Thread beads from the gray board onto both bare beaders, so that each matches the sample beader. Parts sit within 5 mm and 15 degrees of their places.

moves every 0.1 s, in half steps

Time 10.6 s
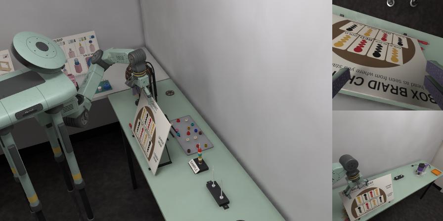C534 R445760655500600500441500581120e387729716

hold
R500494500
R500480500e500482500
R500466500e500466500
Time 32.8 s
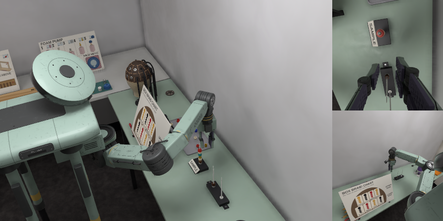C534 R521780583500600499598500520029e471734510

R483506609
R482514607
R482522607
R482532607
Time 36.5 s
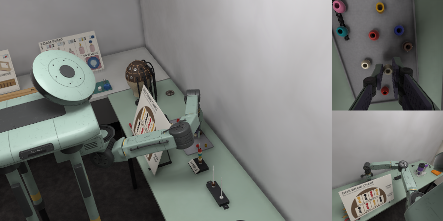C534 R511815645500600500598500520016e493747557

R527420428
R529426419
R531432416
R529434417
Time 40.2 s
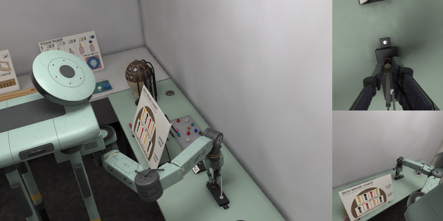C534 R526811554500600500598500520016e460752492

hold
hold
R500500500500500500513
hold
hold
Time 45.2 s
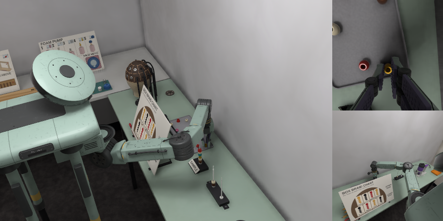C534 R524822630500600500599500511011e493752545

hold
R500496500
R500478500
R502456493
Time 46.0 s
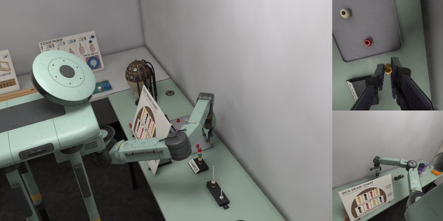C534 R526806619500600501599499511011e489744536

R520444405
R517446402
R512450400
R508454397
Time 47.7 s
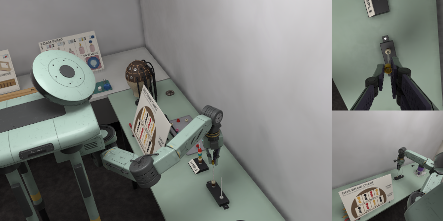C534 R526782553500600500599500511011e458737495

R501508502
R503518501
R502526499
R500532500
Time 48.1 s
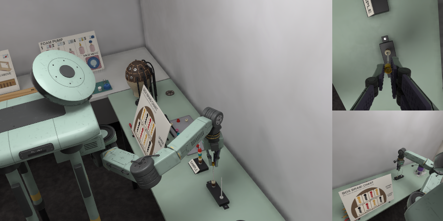C534 R526785553500600500599500511011e459739495

R500538500
R500544500
R500556500
R500564500
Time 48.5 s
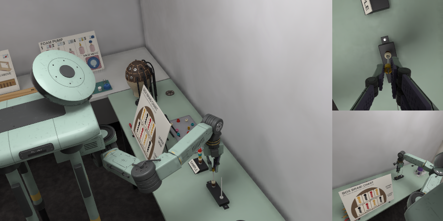C534 R526794553500600500599500511011e459743494

R498566501
R500560500
R500546500
R500530500
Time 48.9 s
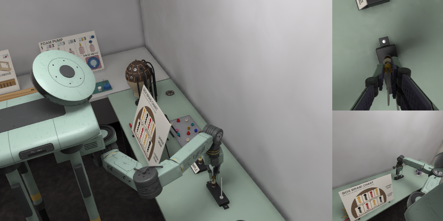C534 R526807553500600500599500511011e460749492

R500514500
R500504500
hold
hold
R500500500500500500518
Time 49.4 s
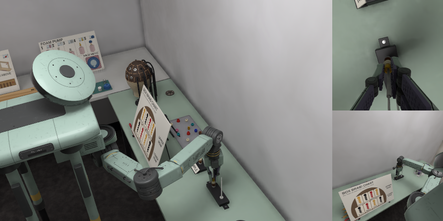C534 R526809553500600500599500511011e460750492

hold
hold
hold
hold
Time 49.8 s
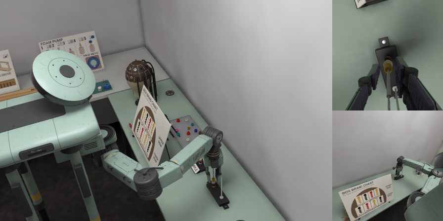C534 R526809553500600500599500511029e460750492

hold
R500488500
R500470500
R500442500
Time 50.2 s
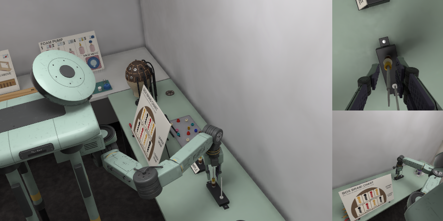C534 R526805553500600500599500511029e460749492

R500412500
R498396505
R495394515
R485414540
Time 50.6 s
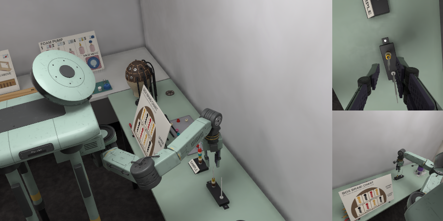C534 R525784555500600500599500511029e459739495

R473440572
R465468596
R462486604
R460496605
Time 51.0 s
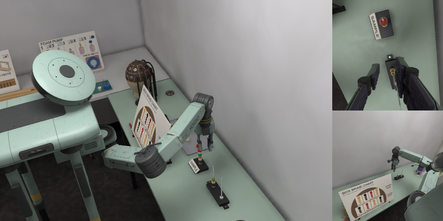C534 R518777575500600500599500511029e464732503

R461502606
R462510604e543498552
R462518604e553516555
R463528601e549516557
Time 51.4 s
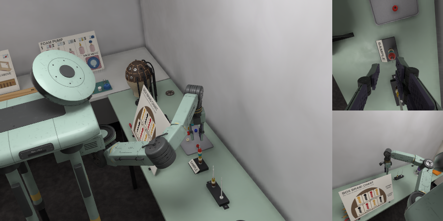C534 R510780597500600500599500511029e473732514

R462534599e542506561
R463538597e539504564
R463542597
R465548594
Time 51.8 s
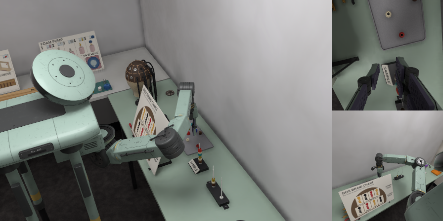C534 R502788618500600499599500511029e482733528

R464550592e543540576
R465550594e543548580
R467550594e533536584
R466548592
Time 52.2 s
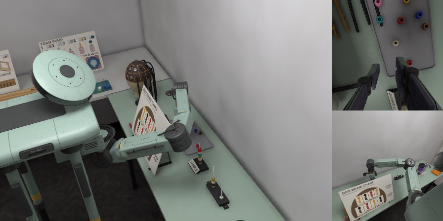C534 R495799637500600499599500511029e490740545

R464548592
R467554589
R470558580
R479554559
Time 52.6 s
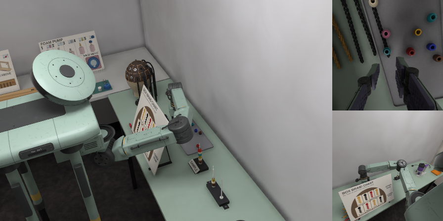C534 R488810655500600499599500511029e493745563

R487544535
R496530512
R499512503
hold
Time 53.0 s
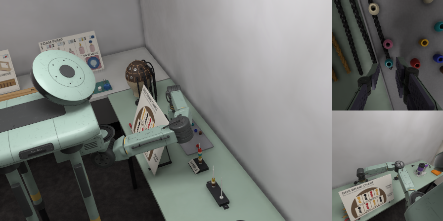C534 R487816658500600500599500511029e493748568

hold
hold
R502512499
R504522500
R504528500
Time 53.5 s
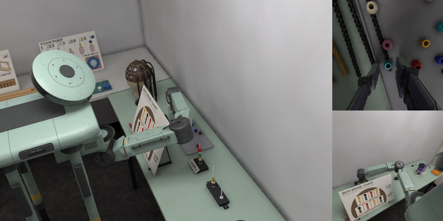C534 R487818658500600500599500511029e494749568

R503524501
R500518500
R500508500
hold
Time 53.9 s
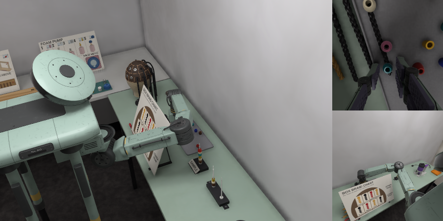C534 R487822658500600500599500511029e494751568

R500500500
R500500500500500500471
hold
hold
hold
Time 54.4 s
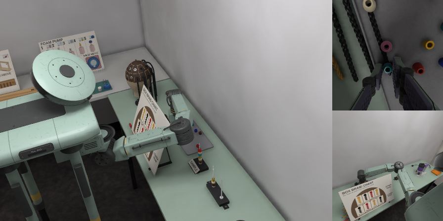C534 R487821658500600500599500511017e494751568

hold
hold
hold
hold
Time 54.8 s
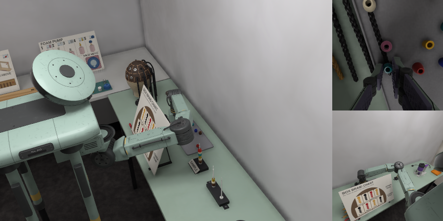C534 R487822658500600500599500511016e494751568

R500490500
R501470497
R507444485
R513426461
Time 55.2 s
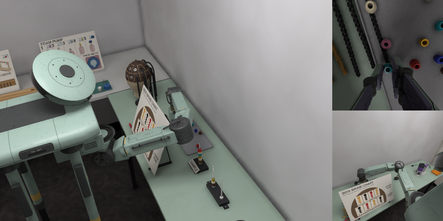C534 R488816657500600500599500511016e493748567

R522418438
R527422424
R531430418
R533432411
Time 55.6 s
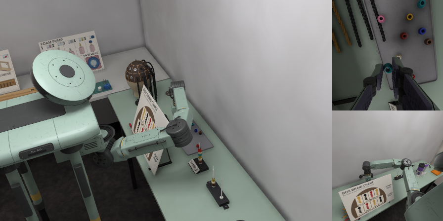C534 R493799642500600501599500511016e491740551

R534438408
R535444404
R535454404
R538460401
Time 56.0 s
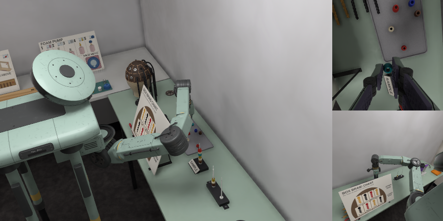C534 R500787623500600501599500511016e485736533

R538468396
R539476394
R541484393
R541492393
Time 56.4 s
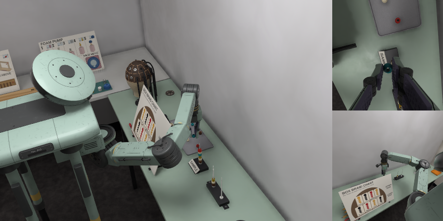C534 R508782601500600501599500511016e478737517

R539498394
R539500394
R539500394
R539500394
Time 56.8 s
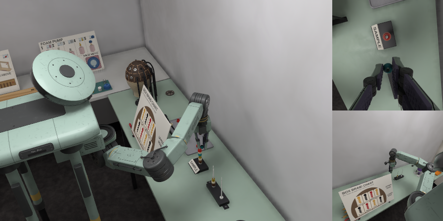C534 R517782578500600501599500511016e469741504

R538500394e454492457
R537500399e455484465
R531500416
R521502441
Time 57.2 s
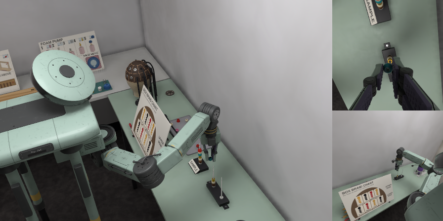C534 R524782558500600501599500511016e461740496

R513500467
R506500487
hold
hold
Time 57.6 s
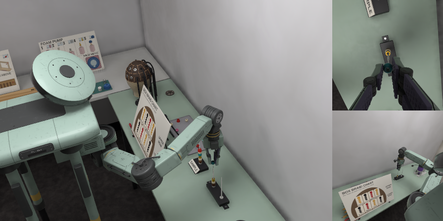C534 R526782553500600500599500511016e460741495

hold
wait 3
R499500503
hold
hold
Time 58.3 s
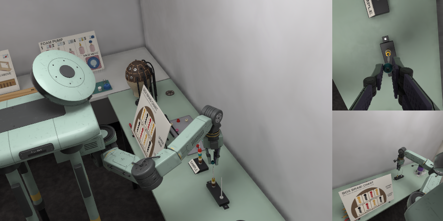C534 R526782554500600500599500511016e460740495

hold
R501508497
R503518497
R503528497
R502534499
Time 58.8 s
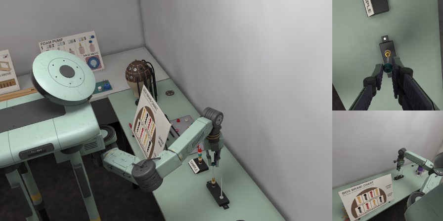C534 R526785553500600500599500511016e460742495

R500544500
R500554500
R499564498
R500566500
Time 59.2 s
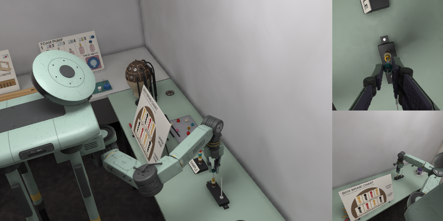C534 R526796553500600500599500511016e460747493

R498554501
R500538500
R500518500
R500506500
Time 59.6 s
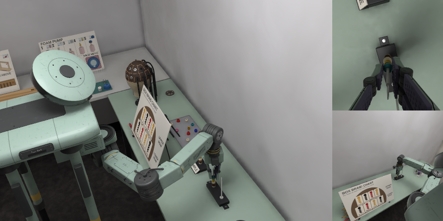C534 R526805553500600500599500511016e460752492

hold
hold
R500500500500500500513
hold
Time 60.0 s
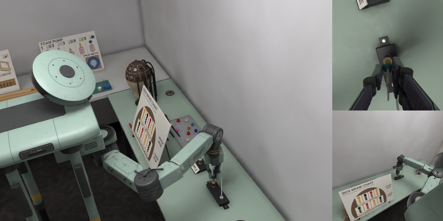C534 R526805553500600500599500511018e460752492

hold
hold
R500496500
R500478500
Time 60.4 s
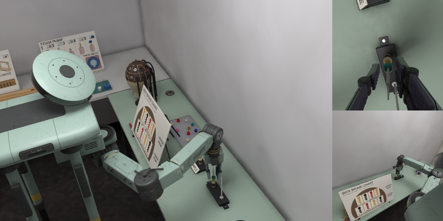C534 R526804553500600500599500511029e460751492

R500454500
R500422500
R498400505
R491404529
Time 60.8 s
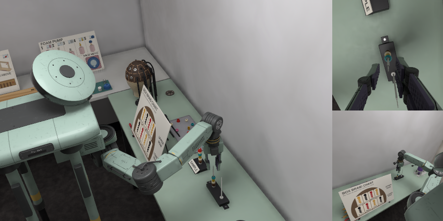C534 R526787554500600500599500511029e460744494

R484418559
R475450588
R470472603
R468490610
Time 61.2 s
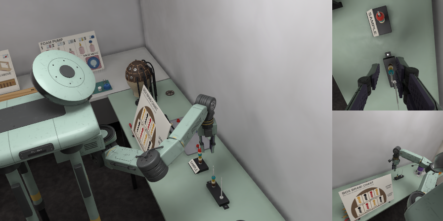C534 R520777573500600500599500511029e465736502

R467496612
R467506613
R467514613
R470524607
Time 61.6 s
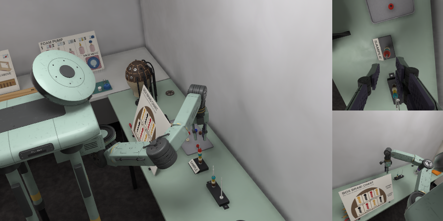C534 R514779596500600499599500511029e474733514

R469534605
R470546603
R472554598
R473560593
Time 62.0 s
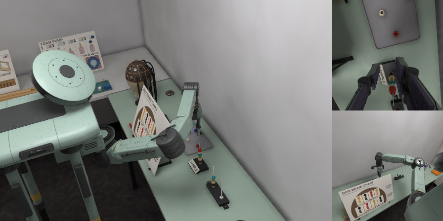C534 R507789617500600499599500511029e483734529

R474566591
R474570591
R475572588
R478572579
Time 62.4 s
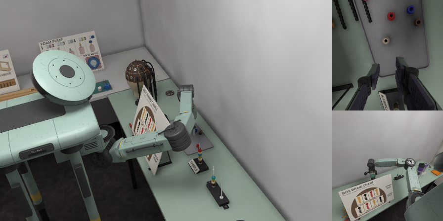C534 R502804636500600499599500511029e489739545

R480572567
R488560543
R493546522
R500522506
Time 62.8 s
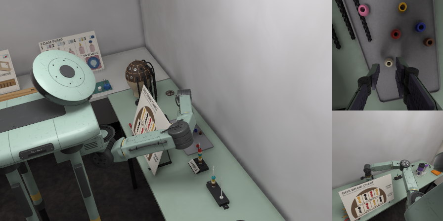C534 R499815644500600499599500511029e493745555

R501508502
hold
hold
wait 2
R501512497
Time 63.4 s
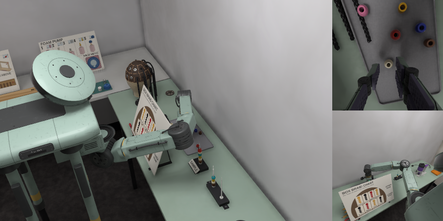C534 R499816644500600500599500511029e493745555

R501524497
R502532499
R500528500
R502518499
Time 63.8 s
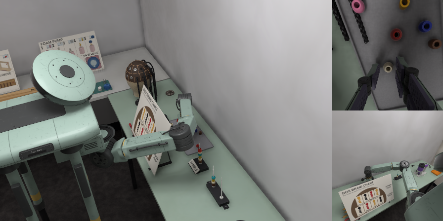C534 R500821644500600500599500511029e493748555

R502510499
R500504500
hold
hold
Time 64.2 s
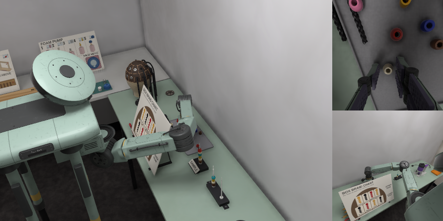C534 R500823644500600500599500511029e493749555

R500500500500500500471
hold
hold
hold
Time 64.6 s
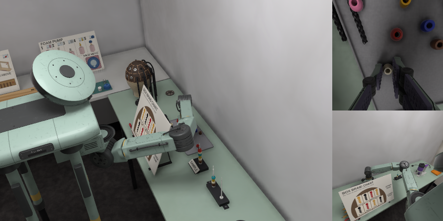C534 R500823644500600500599500511017e493749555

hold
hold
hold
hold
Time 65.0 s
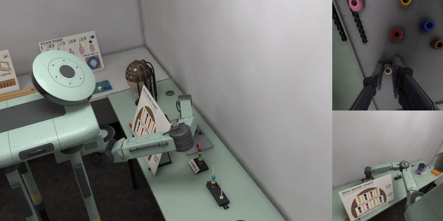C534 R500823644500600500599500511016e493749555

R500496500
R502480499
R504460494
R519444471
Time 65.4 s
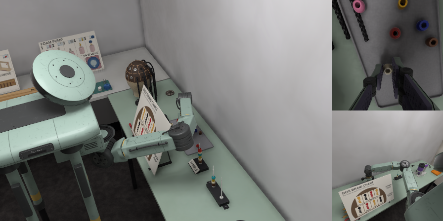C534 R500817643500600500599500511016e493747554

R535438446
R549444426
R555454420
R557462417
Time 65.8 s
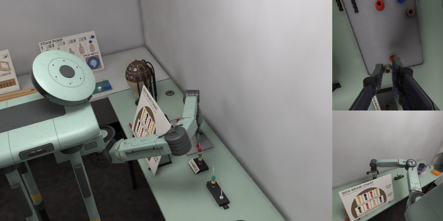C534 R511806628500600501599500511016e490742541

R558462414
R559460412
R556460415
R550462411
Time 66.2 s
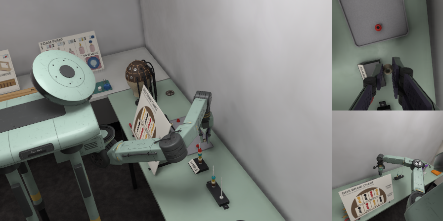C534 R523798610500600500599500511016e485740529

R546462406
R538466401
R527468400
R517470398
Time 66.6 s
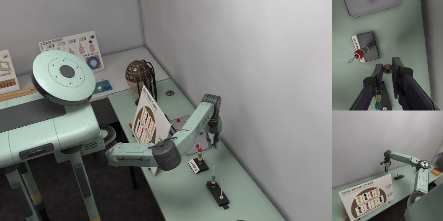C534 R530790589500600500599500511016e478738517

R510470394
R499472394
R490476393
R482480400
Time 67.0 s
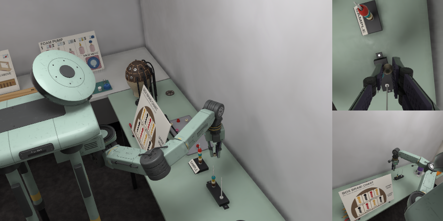C534 R529785567500600500599500511016e468737504

R480484411
R483488432
R488494457
R494498479
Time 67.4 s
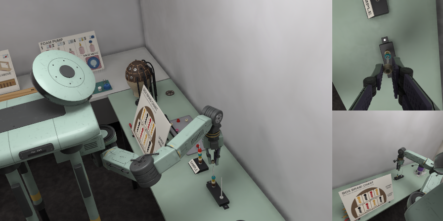C534 R526783554500600500599500511016e459737496

hold
hold
R500500500
R500502500
R502508499
